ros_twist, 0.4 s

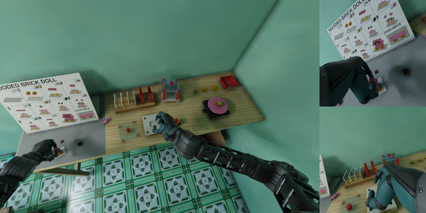R 471 -44 920, 31 67 -67, 91 -43 0, 13, tips 18 27 106, 18 67 108, 7 43 74, -10 40 66. L 486 487 804, 2 1 -100, -96 -28 -3, 4, tips 18 -33 106, 18 -60 108, 6 -44 63, -10 -43 56. Base. Head -13 60. Camera 225 -15 1515, 49 -11 -87, -23 -97 0

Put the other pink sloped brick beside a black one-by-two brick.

right_twist: {linear: {x: 0.000, y: 0.000, z: 0.000}, angular: {x: 0.00, y: 0.00, z: 0.00}}
right_gripper: {position: 0.013}
right_thumb: {thumb_x: 0.000, thumb_y: 0.000, thumb_z: 0.000}
right_index: {index_x: 0.000, index_y: 0.000, index_z: 0.000}
right_middle: {middle_x: 0.000, middle_y: 0.000, middle_z: 0.000}
right_ring: {ring_x: 0.000, ring_y: 0.000, ring_z: 0.000}
left_twist: {linear: {x: 0.008, y: -0.001, z: -0.022}, angular: {x: -0.01, y: -0.03, z: 0.01}}
left_gripper: {position: 0.000}
left_thumb: {thumb_x: 0.000, thumb_y: 0.000, thumb_z: 0.000}
left_index: {index_x: 0.000, index_y: 0.000, index_z: 0.000}
left_middle: {middle_x: 0.000, middle_y: 0.000, middle_z: 0.000}
left_ring: {ring_x: 0.000, ring_y: 0.000, ring_z: 0.000}
cmd_vel: {linear: {x: 0.000, y: 0.000}, angular: {z: 0.000}}
head: {pan: 0.00, tilt: 0.00}
